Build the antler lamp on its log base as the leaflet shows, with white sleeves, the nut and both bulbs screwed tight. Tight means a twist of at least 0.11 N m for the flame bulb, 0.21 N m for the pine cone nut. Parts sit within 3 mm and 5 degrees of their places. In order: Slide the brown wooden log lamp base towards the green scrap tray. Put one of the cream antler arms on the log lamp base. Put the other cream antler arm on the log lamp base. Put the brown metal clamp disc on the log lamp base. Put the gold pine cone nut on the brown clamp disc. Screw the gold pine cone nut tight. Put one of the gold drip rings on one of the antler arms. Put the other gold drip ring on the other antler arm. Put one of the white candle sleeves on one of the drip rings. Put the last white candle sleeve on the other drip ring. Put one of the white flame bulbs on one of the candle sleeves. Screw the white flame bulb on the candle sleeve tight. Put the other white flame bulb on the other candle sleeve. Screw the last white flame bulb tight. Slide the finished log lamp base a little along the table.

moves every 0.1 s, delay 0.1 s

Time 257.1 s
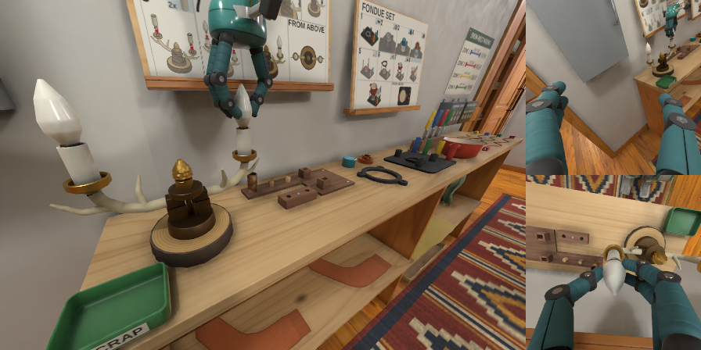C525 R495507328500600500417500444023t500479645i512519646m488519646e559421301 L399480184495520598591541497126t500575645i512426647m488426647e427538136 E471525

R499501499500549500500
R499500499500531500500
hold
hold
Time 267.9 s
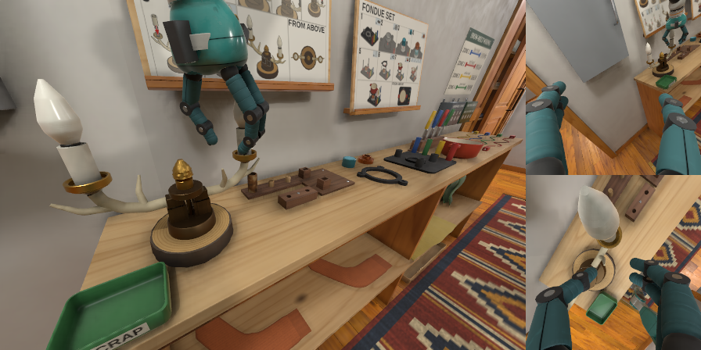C525 R491519312507596527595502470045t500468645i512531647m488531646e552428305 L399481184495520598591541497126t500575645i512426647m488426647e427538136 E471525

R504526490505472499500
R503525491505472500500
R503526492505472500500
R503527493506472501500
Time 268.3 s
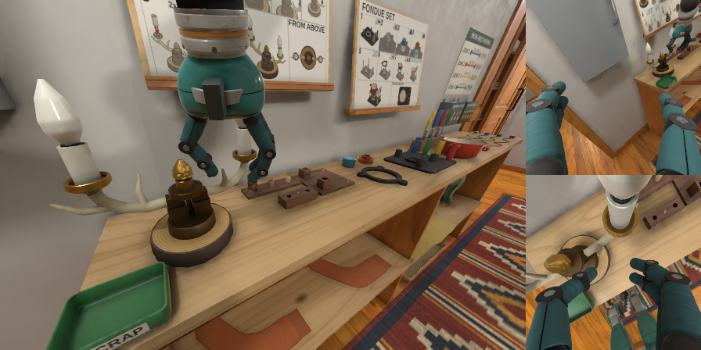C525 R492529309496594534600501507045t500468645i512531647m488531646e553431307 L399480184495520598591541497126t500575645i512426647m488426647e427538136 E471525

R503528493506472502500e503515507
R503529493505473502500
R502529493505473503500
R502529493505473503500
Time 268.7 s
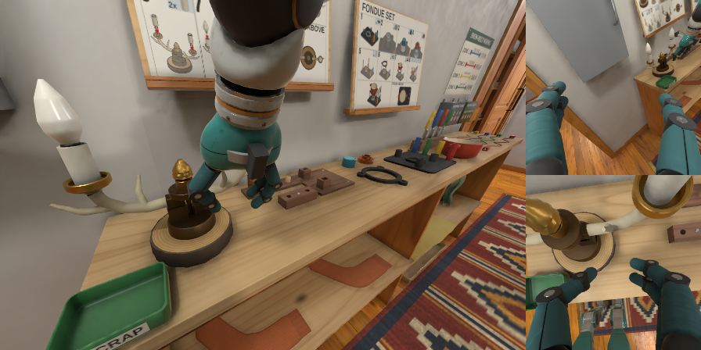C525 R493542305477590536586501551045t500468645i512531647m488531646e555441311 L399480184495520598591541497126t500575645i512426647m488426647e427538136 E471525

R502527494505476504500
R502523495505480504500
R501516496503486503500e514522506
R500510498502491502500e513516504
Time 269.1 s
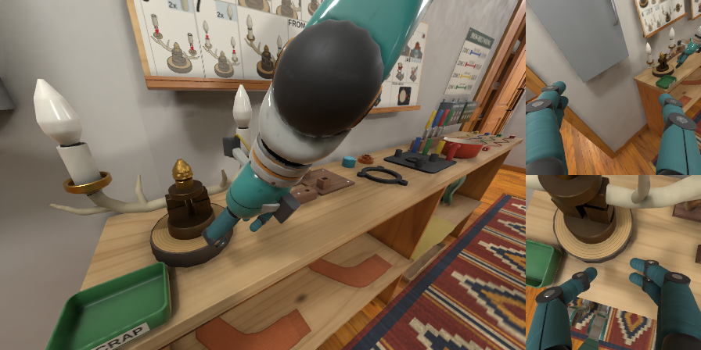C525 R493553302462587532564500577045t500468645i512531647m488531646e560452315 L399480184495520598591541497126t500575645i512426647m488426647e427538136 E471525

R500504500501496501500e508508502
hold
hold
hold
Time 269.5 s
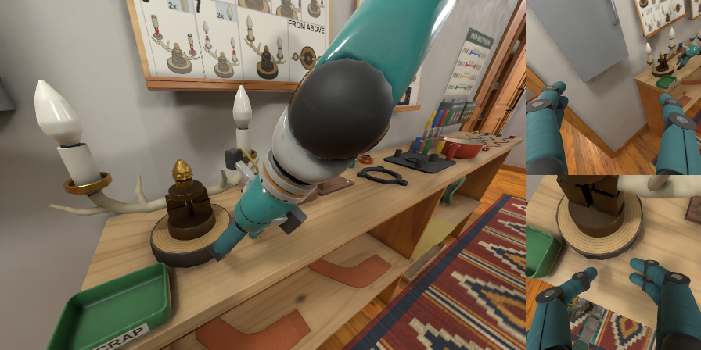C525 R493555302459586531560500580045t500468645i512531647m488531646e562454315 L399481184495520598591541496126t500575645i512426647m488426647e427538136 E471525

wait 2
R498502500
R496504501e501508501
R494506501e502512502
R494507502e500512502
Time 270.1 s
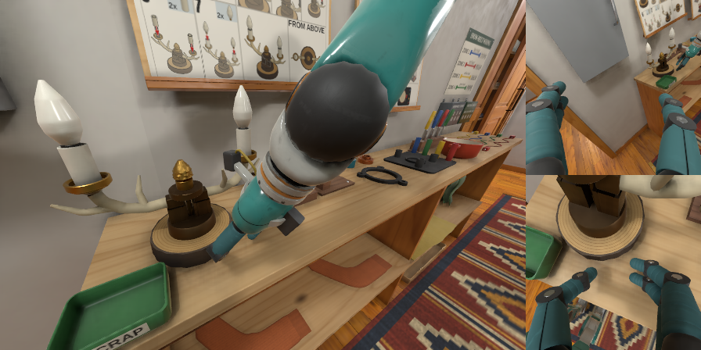C525 R492556302459586531560500580045t500468645i512531647m488531646e562456315 L399481184495520598591541497126t500575645i512426647m488426647e427538136 E471525

R494506502e497508502
R494503503
R494500502
R494500502
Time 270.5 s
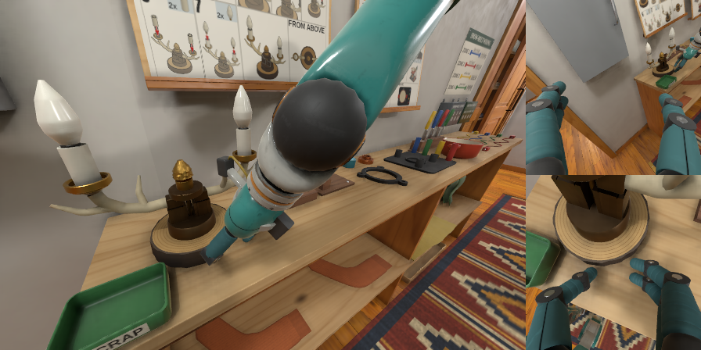C525 R490558303459586531560500580045t500468645i512531647m488531646e561459316 L399481184495520598591541497126t500575645i512426647m488426647e427538136 E471525

R495500502
R495500502
R493500504
R491500506t500499501
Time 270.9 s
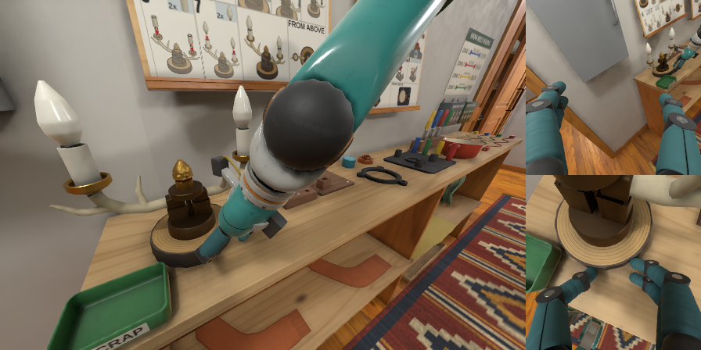C525 R488558303459586530559500580045t500469645i512531647m488531646e559459316 L399481184495520598591541497126t500575645i512426647m488426647e426538136 E471525

R488499508t500498501
R485499510
R483499511t500497501i500497499
R482499511
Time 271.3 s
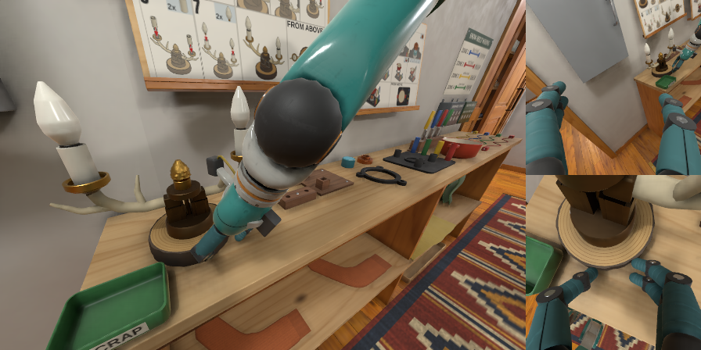C525 R485558304459586530559500581047t500468645i512534647m488531646e557459316 L399480184495520598591541497126t500575645i512426647m488426647e426538136 E471525

R485500509t500499501i500496499
R487500507t500500501i500498500
R487499508501500501500t500504500i500496500m500497500
R486500508t500506499i500495500m500496500
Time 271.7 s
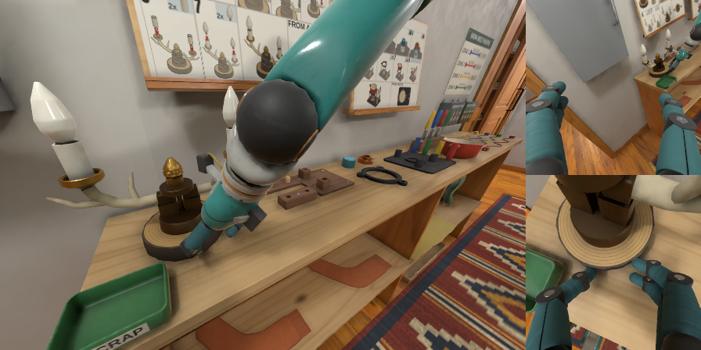C525 R481558306459586530559500580047t500468646i512534647m488531646e554459316 L399480184495520598591541497126t500575645i512426647m488426647e426538136 E471525

R487500508i500495499
R488500507
R490499507t500503500i500495500m500501500
R492499506t500501500i500495500e494497499
